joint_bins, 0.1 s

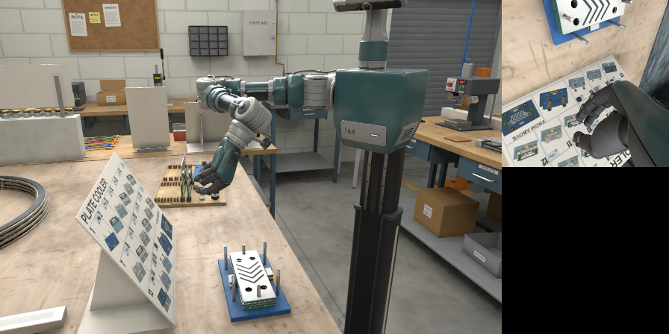R joints 88 57 -94 130 45 -89 -13, 495 -222 212, 43 -75 -50, 44 66 -61, 13, tips 15 33 124, 23 61 125, 7 61 125, -10 40 66, -21 39 59. Torso joints 813. Base. Camera 1009 478 545, -67 -67 -32, -71 71 0

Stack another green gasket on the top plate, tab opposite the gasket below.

126 137 131 128 127 132 134 35 128 128 128 128 128 128 128 128 128 128 128 128 128 128 128 128 128 128 128
